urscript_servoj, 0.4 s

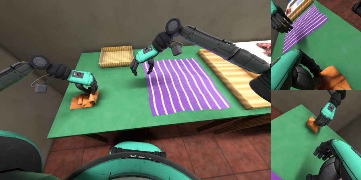R joints 85 32 -76 89 108 -70 -50, 482 4 142, -1 3 -100, -19 98 3, 52, tips 15 14 125, 21 80 125, 4 80 126, -12 81 122, -28 83 109. L joints 1 75 0 120 102 -66 -52, 384 263 79, 1 0 -100, -26 97 0, 2, tips 17 -34 124, 23 -51 126, 8 -49 127, -12 -47 122, -28 -49 110. Torso joints 234. Base. Head 5 47. Camera 136 7 474, 57 6 -82, 9 -100 -1
servoj([1.4910, 0.5588, -1.3348, 1.5474, 1.8905, -1.2243, -0.8700]) # right
rq_move(118) # right
set_thumb([0.015, 0.014, 0.125]) # right
set_index([0.021, 0.080, 0.125]) # right
set_middle([0.004, 0.080, 0.126]) # right
set_ring([-0.012, 0.081, 0.122]) # right
set_little([-0.028, 0.083, 0.109]) # right
servoj([0.0224, 1.3159, -0.0080, 2.0992, 1.7783, -1.1482, -0.9050]) # left
rq_move(251) # left
set_thumb([0.017, -0.034, 0.124]) # left
set_index([0.023, -0.051, 0.126]) # left
set_middle([0.008, -0.049, 0.127]) # left
set_ring([-0.012, -0.047, 0.122]) # left
set_little([-0.028, -0.049, 0.110]) # left
set_torso([0.234])
set_base([0.000, 0.000, 0.0000])
set_head([0.0865, 0.8199])

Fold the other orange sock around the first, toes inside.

servoj([1.4900, 0.5578, -1.3363, 1.5467, 1.8892, -1.2234, -0.8701]) # right
servoj([-0.3138, 1.0926, 0.4847, 1.9573, 1.9288, -1.3843, -1.1906]) # left
rq_move(255) # left
set_thumb([0.021, -0.076, 0.102]) # left
set_index([0.018, -0.026, 0.113]) # left
set_middle([0.006, -0.035, 0.118]) # left
set_ring([-0.012, -0.047, 0.121]) # left
set_base([0.000, 0.000, -0.0003])
set_head([0.0895, 0.8176])
